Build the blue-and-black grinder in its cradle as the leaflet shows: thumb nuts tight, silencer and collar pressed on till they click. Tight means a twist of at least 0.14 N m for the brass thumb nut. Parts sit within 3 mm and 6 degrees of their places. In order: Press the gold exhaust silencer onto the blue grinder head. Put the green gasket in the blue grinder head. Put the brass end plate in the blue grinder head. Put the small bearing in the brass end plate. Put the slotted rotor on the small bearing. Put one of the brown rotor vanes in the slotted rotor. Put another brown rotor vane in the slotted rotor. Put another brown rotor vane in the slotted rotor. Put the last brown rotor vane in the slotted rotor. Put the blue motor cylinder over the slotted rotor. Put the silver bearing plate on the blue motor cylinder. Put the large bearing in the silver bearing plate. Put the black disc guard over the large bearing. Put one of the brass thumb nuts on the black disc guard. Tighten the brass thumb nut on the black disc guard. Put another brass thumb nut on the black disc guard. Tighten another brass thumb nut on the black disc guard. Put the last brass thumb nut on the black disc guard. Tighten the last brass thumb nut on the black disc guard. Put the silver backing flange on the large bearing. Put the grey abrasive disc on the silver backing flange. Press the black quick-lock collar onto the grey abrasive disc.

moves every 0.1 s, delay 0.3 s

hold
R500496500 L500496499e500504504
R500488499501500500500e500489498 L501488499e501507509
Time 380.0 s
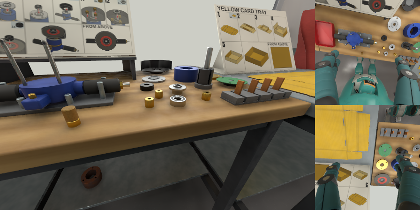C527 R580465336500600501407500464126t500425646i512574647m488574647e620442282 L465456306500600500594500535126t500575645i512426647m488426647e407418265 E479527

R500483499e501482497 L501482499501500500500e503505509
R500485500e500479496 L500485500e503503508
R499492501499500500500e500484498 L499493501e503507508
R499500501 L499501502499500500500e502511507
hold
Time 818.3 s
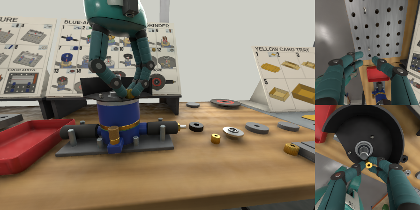C516 R483504300504600503577495564004t500488644i512510646m488509646e554437302 L376486281500600500507500600019t500519645i512482646m488482647e360442210 E494516

R500500500500528499500e497492497
R500500499500526499500i500482491m500480490
R501500499500516500500
R501500498i500485492m500478489
hold
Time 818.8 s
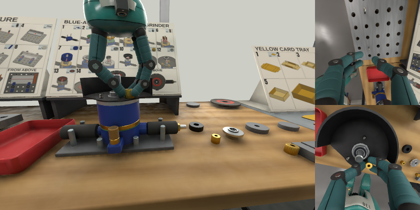C516 R483504301505600502593495536004t500488644i512508646m488512646e553435302 L376486281500600500507500600019t500519645i512482646m488482647e360442210 E494516

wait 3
Rt500513494i500493496m500488495
Rt500501500i500499500m500499500
Rt500498500i500502500m500501500
Rt500497500i500503500m500502500
Rt500496500i500504500m500503500
hold
hold
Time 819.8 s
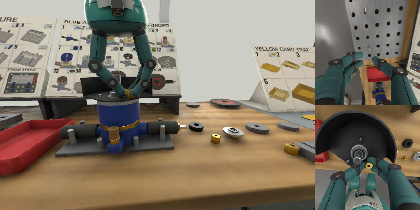C516 R483504301505600502596495527007t500487645i512508646m488514647e553434301 L376486281500600500507500600019t500519645i512482646m488482647e360442210 E494516

R500500499500500500500t500501500i500500499
hold
hold
R500497499
R500492499i500498499
R500490500
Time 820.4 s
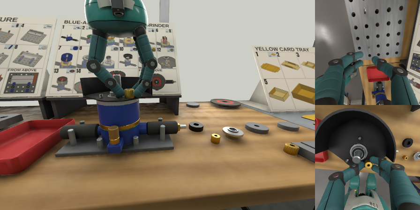C516 R483504301505600502596495527013t500485644i512513646m488517647e553434301 L376486281500600500507500600019t500519645i512482646m488482647e360442210 E494516

R499491500i500497499
R500494500500492500500i500501500
R501498500500477500500t500498500i500504501
R501500500500467500500t500498501
R501500500500464500500t500497501i500504501
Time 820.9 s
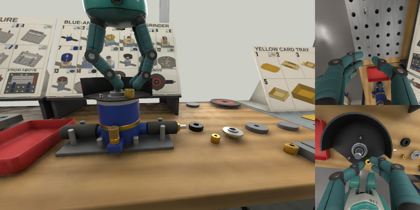C516 R483500300505600502596495529012t500485645i512512645m488517647e554432301 L376486281500600500507500600019t500519645i512482646m488482647e360442210 E494516

R501500499500463500500i500502501e504505502
R501500500499463500500
R501500500499472500500
R500500500500487500500
R500500500
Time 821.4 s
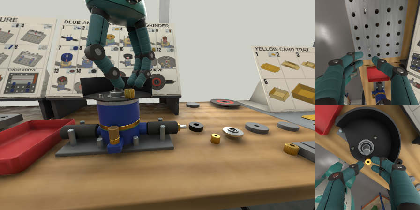C516 R483500300503600505560495580017t500482645i512516646m488517647e555435302 L376486281500600500507500600019t500519645i512482646m488482647e360442210 E494516

hold
R500500500500500500500
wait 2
R502504499
R503507499
R502509499
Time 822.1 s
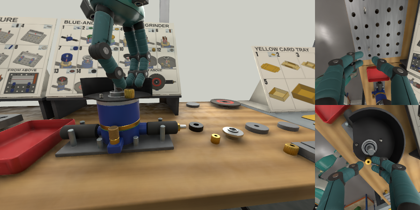C516 R483500300502600505544495589018t500482645i512517647m488517647e556437302 L376486281500600500507500600019t500519645i512482646m488482647e360442210 E494516

R501509499
R500506499
hold
hold
R500500500
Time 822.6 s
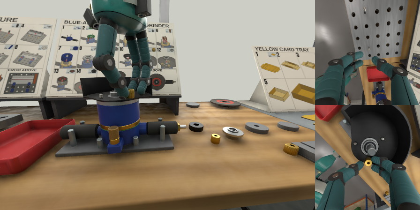C516 R484504300503600505544495589018t500482645i512517647m488517647e557439303 L376486281500600500507500600019t500519645i512482646m488482647e360442210 E494516

Rt500504500m500495500
Rt500505500
Rt500501500m500494500
Rt500499500m500494500
Rm500494500
Rm500494500
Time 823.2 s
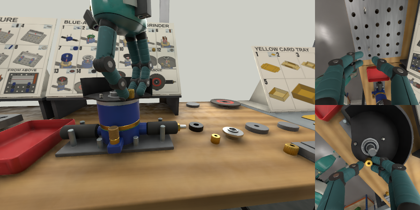C516 R484504300502600505544495589016t500483646i512518647m488514647e557439303 L376486281500600500507500600019t500519645i512482646m488482647e360442210 E494516

Rt500504499i500497499m500498499
Rt500509497i500494498m500496497
Ri500494498
Rt500509497i500493498m500496498
Ri500492498m500497499
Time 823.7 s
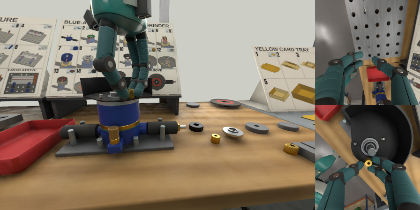C516 R484504300503600505544495589013t500482646i512517647m488507647e557439303 L376486281500600500507500600019t500519645i512482646m488482647e360442210 E494516

Rt500507497i500492497m500497499
Rt500508497i500490497m500497499
Rt500509497m500496499
Rt500510496i500489496
Rt500511496i500488496m500496499
Rt500511495i500487495m500496498
Rt500512494i500486495m500496498
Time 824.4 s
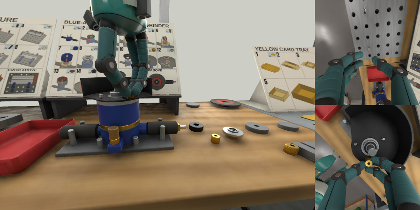C516 R484504300502600505544495589003t500489645i512516647m488500643e556439303 L376486281500600500507500600019t500519645i512482646m488482647e360442210 E494516

Rt500513494i500485495m500496498
Rt500514494m500496498
R500500501500505500500t500514493i500484494m500495498
R500500501500513500500t500515493i500483494
R500500500500518500500t500516492i500482493m500495497e498494498
R499500500500521500500
R500500500500517500500t500518491i500481492m500494496
R500500501
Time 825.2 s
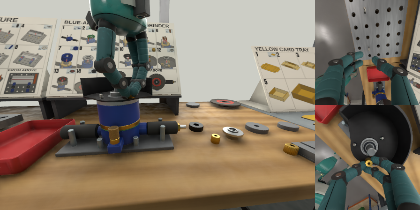C516 R484504300503600504552495585000t500489645i512516647m488497643e556439303 L376486281500600500507500600019t500519645i512482646m488482647e360442210 E494516

Rt500519490i500480492m500493497
hold
Rt500521489i500479491m500492496
R501500500500507500500
R500500500500518500500t500523488i500478490m500491495
R500500500500526499500
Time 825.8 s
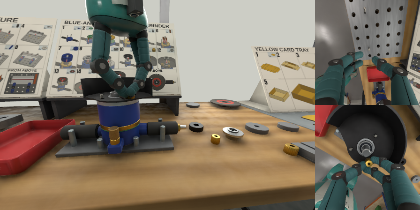C516 R484504300503600504570495572000t500489644i512515647m488496642e555437302 L376487281500600500507500600019t500519645i512482646m488482647e360442210 E494516

R500501500500529499500t500524487i500476489m500490494
R501501500500523499500
R503500499500511500500
hold
hold
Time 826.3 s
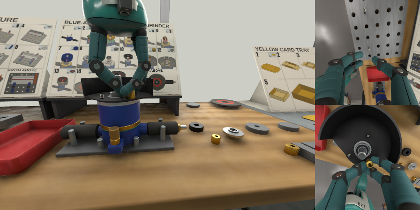C516 R483504300504600503587495549000t500490644i512515647m488492641e554436302 L376487281500600500507500600019t500519645i512482646m488482647e361442210 E494516

R502501498499505499500
R502501498499509499500e499495498
R502501498500507499500
hold
hold
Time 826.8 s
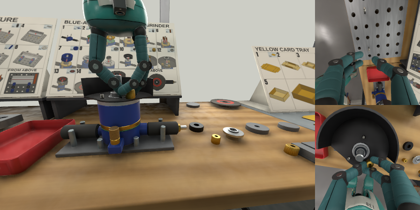C516 R482504300504600502594495533000t500491644i512514647m488492640e554436302 L376487281500600500507500600019t500519645i512482646m488482647e361442210 E494516

R503501498
hold
hold
hold
hold
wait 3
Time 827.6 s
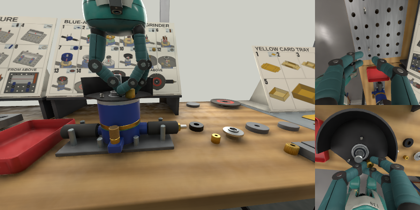C516 R482504300505600502596495527000t500491644i512513646m488492640e553434301 L376486281500600500507500600019t500519645i512482646m488482647e361442210 E494516

hold
hold
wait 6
R503501498499505499500e497484493
R503501498499509499500e492466484
R503501498500507499500e494473487
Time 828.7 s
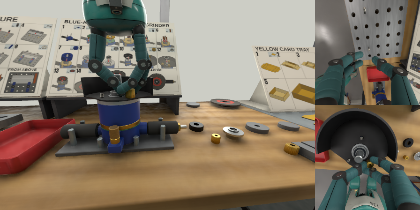C516 R482504300505600502596495527000t500491644i512513646m488492640e553434301 L376486281500600500507500600019t500519645i512482646m488482647e361442210 E494516

R503501498
hold
R503501498499500500500
hold
hold
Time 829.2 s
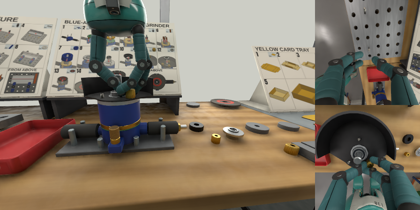C516 R482504301505600502598495518000t500491644i512513646m488492640e551424297 L376486281500600500507500600019t500519645i512482646m488482647e361442210 E494516

hold
hold
hold
hold
hold
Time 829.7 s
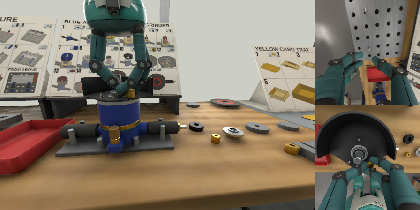C516 R482504301504600501598495518000t500491644i512513646m488492640e551425297 L376486281500600500507500600019t500519645i512482646m488482647e361442210 E494516

hold
hold
Ri500477489
Rt500519490i500480491m500495497
Rt500508497i500491497m500498499
Rt500499500i500501500m500501500
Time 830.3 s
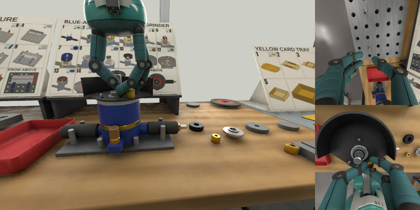C516 R482504301504600501598495518000t500491644i512513646m488492640e551425297 L376486281500600500507500600019t500519645i512482646m488482647e361442210 E494516

Rt500498500i500502500m500502500
Rt500497499i500503499m500504500
Rt500497500i500503500m500505501
Rt500496501i500505500m500516504
Rt500495501i500505500m500521506
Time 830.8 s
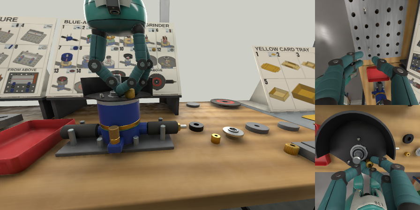C516 R482504300505600501598495518000t500488645i512515647m488492640e551425297 L376486281500600500507500600019t500519645i512482646m488482647e360442210 E494516

Rt500496501i500503500m500519506
Ri500499500m500519506
Rt500498501i500496500m500513504
Rm500506502
Rt500498501m500501500
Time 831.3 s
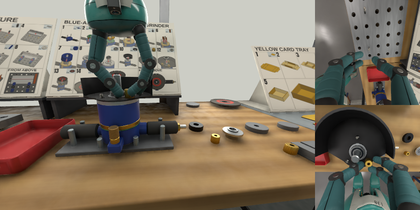C516 R483504300505600501598495518015t500484645i512521647m488510645e551425297 L376486281500600500507500600019t500519645i512482646m488482647e360442210 E494516

Ri500499500m500498499
Rt500497500
R500497500
R500492500t500497501
R500490500500498500500t500500501
R501492501500494500500t500501500
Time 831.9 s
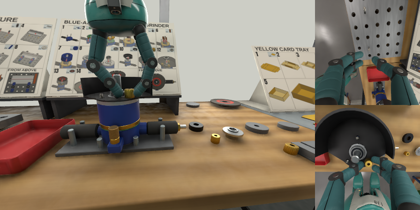C516 R483504300505600501598495518017t500483645i512517647m488518647e551425297 L376486281500600500507500600019t500519645i512482646m488482647e360442210 E494516

R501495501500482500500e502500500
R500498500500469500500e502503502
R500500499500463500500
R501500500500461500500
R502500500500462500500
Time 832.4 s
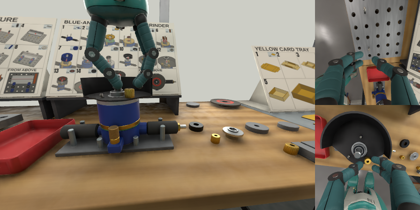C516 R483500300505600502593495537019t500482646i512517647m488517646e552424296 L376486281500600500507500600019t500519645i512482646m488482647e360442210 E494516

R501500500499464501500e506506503
R501500500499476500500
R500500500500490500500
hold
hold
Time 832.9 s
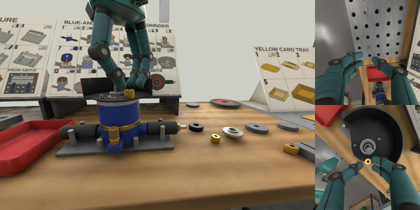C516 R483500300503600504552495585018t500482645i512517647m488517646e555428298 L376486281500600500507500600019t500519645i512482646m488482647e360442210 E494516

R500505499
R499509499
R499511499
R500510500
R500506500
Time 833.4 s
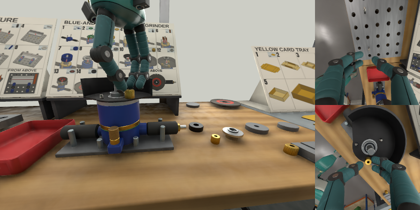C516 R483501300502600505544495590018t500482645i512517647m488517646e555428299 L376486281500600500507500600019t500519645i512482646m488482647e360442210 E494516

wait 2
Rt500503501i500496500m500496500
Rt500504500i500495500m500495500
hold
R501503501t500505500i500500499m500495500
Rt500505500m500495500
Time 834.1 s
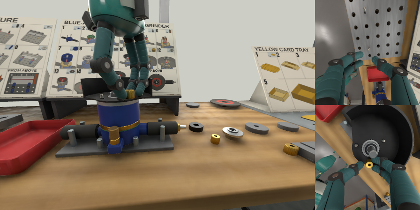C516 R483504300502600505544495590017t500482645i512517647m488517646e554430300 L376486281500600500507500600019t500519645i512482646m488482647e360442210 E494516

Rt500499500i500499500m500499500
Rt500508497i500489497m500493497
Rt500517491i500481493m500485492
Rt500525486i500477490m500479490
Rm500482491
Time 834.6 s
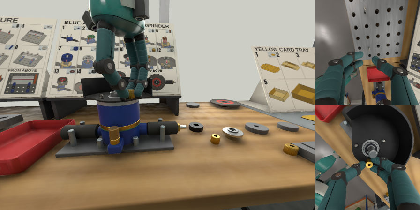C516 R483504300502600505544495590010t500488645i512516647m488513647e555430300 L376486281500600500507500600019t500519645i512482646m488482647e360442210 E494516

hold
Rm500485493
hold
hold
hold
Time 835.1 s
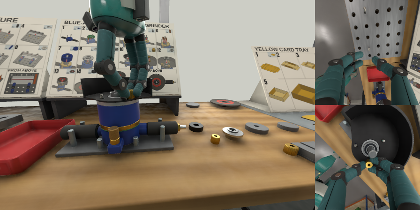C516 R483504300502600505544494589005t500489644i512513646m488508645e555430300 L376486281500600500507500600019t500519645i512482646m488482647e360442210 E494516

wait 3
R499502500499511500500
R499502500500522500500
R499502501500527499500
R499501501499526499500
R500501501500516500500
R501501500500506500500
hold
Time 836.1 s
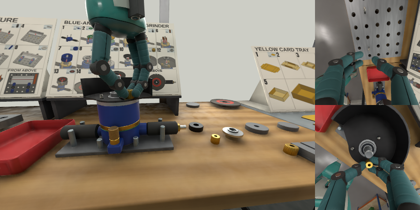C516 R483505300503600504566495575004t500489644i512513646m488508645e553429299 L376486281500600500507500600019t500519645i512482646m488482647e360442210 E494516

hold
R500501500500512500500e497495497
R500502500500523500500
R500501501500527499500
R500501500500526499500
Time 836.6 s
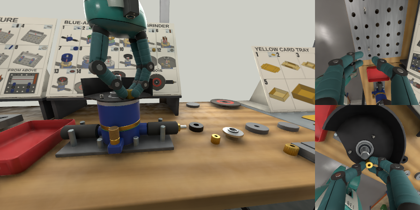C516 R483504300504600504575495566004t500489644i512512646m488508645e553429299 L376486281500600500507500600019t500519645i512482646m488482647e360442210 E494516

R501502500500517500500
Rm500481491
hold
hold
Rt500512495i500491497m500490496
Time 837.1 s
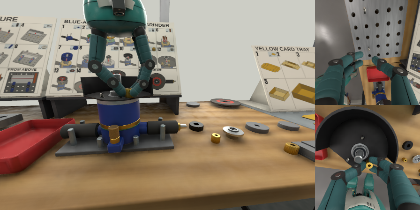C516 R482504301505600502595495532004t500489644i512511645m488511646e551426298 L376486281500600500507500600019t500519645i512482646m488482647e360442210 E494516

Rt500499500i500499500m500499500
Rt500498500i500502500m500501500
Rt500497500i500503500m500502500
Rm500503500
hold
Ri500500499
Rt500498501
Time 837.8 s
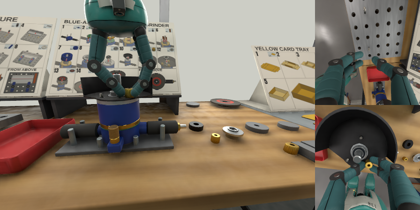C516 R483504301505600502595495531009t500487644i512514646m488512646e552426298 L376486281500600500507500600019t500519645i512482646m488482647e360442210 E494516

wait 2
R500498499t500497501
R500493499
R500490500
R500489500t500501500
R500492500500492500500m500501500
R500497500500478500500t500500501i500501501m500502500
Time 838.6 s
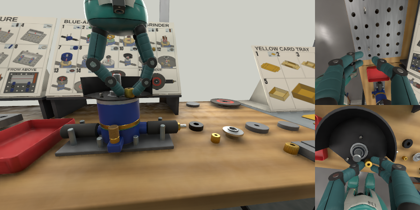C516 R483503300505600501595495530014t500484644i512515645m488514646e552425297 L376486281500600500507500600019t500519645i512482646m488482647e360442210 E494516

R501500500500468500500t500498501e503503502
R501500500500465500500i500502501
R501500499500465500500t500498500m500501500
R501501500499465500500
R500500500499473500500t500499500
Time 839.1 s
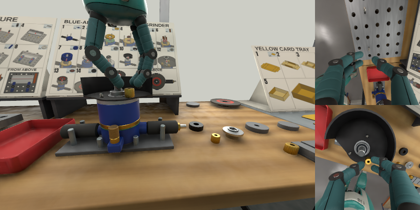C516 R483500300504600503583495556015t500484645i512516646m488516646e553425297 L376486281500600500507500600019t500519645i512482646m488482647e360442210 E494516

R500500500500487500500
hold
hold
R500504500
R501509500
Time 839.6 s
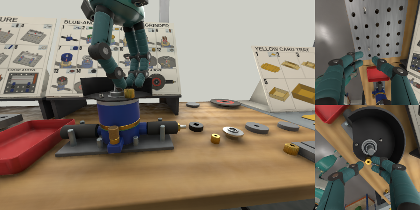C516 R483500300503600505545495589017t500482645i512517646m488517646e555429299 L376486281500600500507500600019t500519645i512482646m488482647e360442210 E494516

R501511499
R500510500
R500507500
hold
R500502500500500500500t500499501
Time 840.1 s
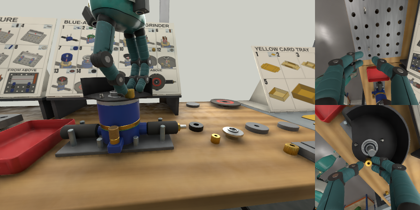C516 R483503300503600505545495589017t500482645i512517646m488517646e555430300 L376486281500600500507500600019t500519645i512482646m488482647e360442210 E494516

hold
Rt500502501i500496500m500496500
Rt500503501
Rt500504501i500500501m500495500
R501503501t500505500i500500499m500495500
Rt500505500i500500499m500495500
Rt500505500m500501500
